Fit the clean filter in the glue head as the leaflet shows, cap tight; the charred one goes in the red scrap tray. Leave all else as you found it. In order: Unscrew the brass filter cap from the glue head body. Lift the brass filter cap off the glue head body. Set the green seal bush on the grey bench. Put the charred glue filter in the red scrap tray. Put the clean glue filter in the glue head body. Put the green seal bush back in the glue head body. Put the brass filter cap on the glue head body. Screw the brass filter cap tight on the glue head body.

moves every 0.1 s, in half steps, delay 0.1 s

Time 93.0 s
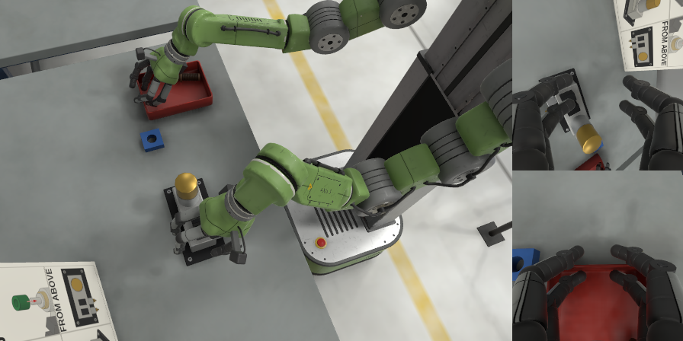C565 R440729408439576476463500593031t518476646i518524646m482523646r482477646e554684433 L488690300453586482414451491060t518538647i518462646m482462647r482538647e574685330

R464496481
R478486486
R500470496
R516450498
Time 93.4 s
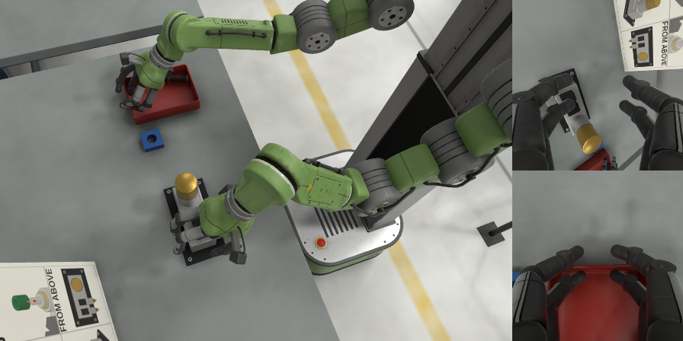C565 R434728404439576476463500593032t518476646i518524646m482524646r482477646e549682432 L488690300453586482413451491060t518538647i518462646m482462647r482538647e574685330

R526436489
R530426477
R529420469
R529420467500500500500
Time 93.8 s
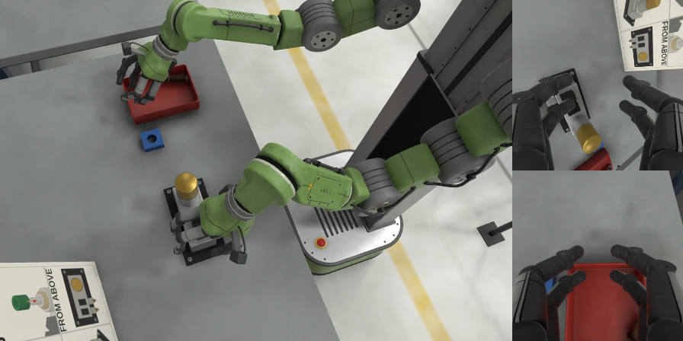C565 R439714401439575476464500593032t518476646i518524646m482524646r482476646e552679431 L488689301453586482414450491060t518538647i518462646m482462647r482538647e574685330

R529422467
R527432471
R522446478
R514464486
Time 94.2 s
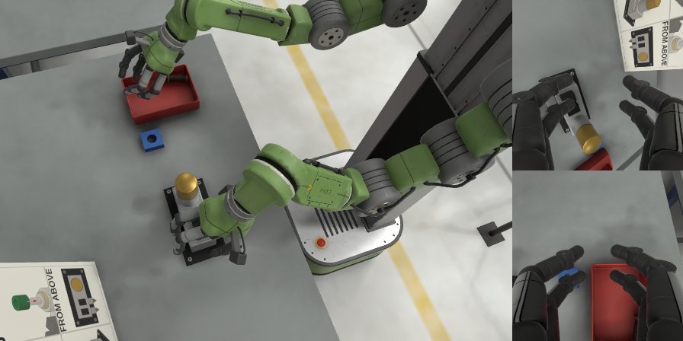C565 R445698395439575476464500593032t518476646i518524646m482524646r482476646e554675429 L488690300453586482414451491060t518538647i518462646m482462647r482538647e574685330

hold
R504496500
hold
hold
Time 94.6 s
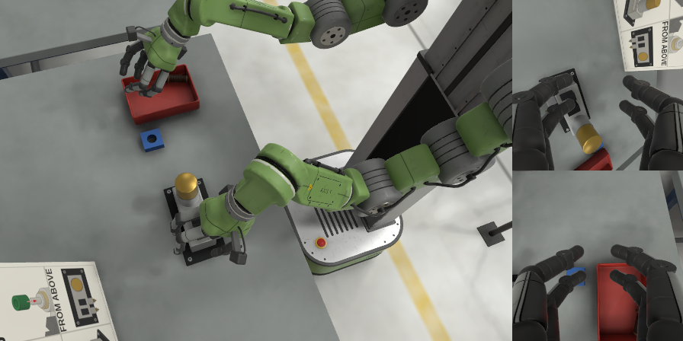C565 R446695393439575476464500593032t518476646i518524646m482524646r482476646e554674429 L488690300453586482414451491060t518538647i518462646m482462647r482538647e574685330

hold
hold
hold
hold
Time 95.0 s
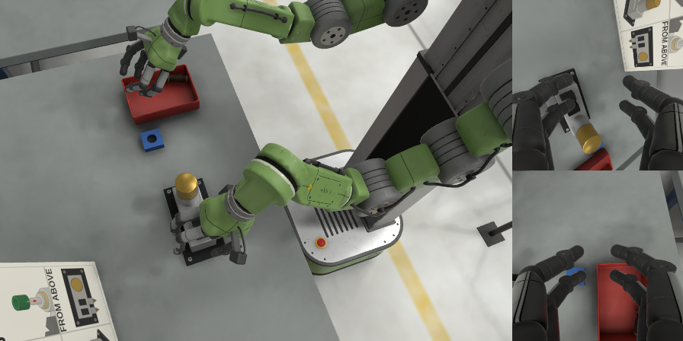C565 R446695393439575476464500593032t518476646i518524646m482524646r482476646e554674429 L488690300453586482414451491060t518538647i518462646m482462647r482538647e574685330

hold
hold
hold
hold
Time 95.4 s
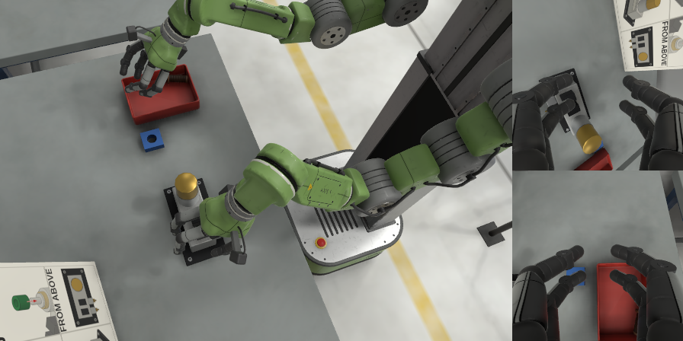C565 R446695393439576476464500593032t518476646i518524646m482524646r482476646e554674429 L488690300453586482414451491060t518538647i518462646m482462647r482538647e574685330

done
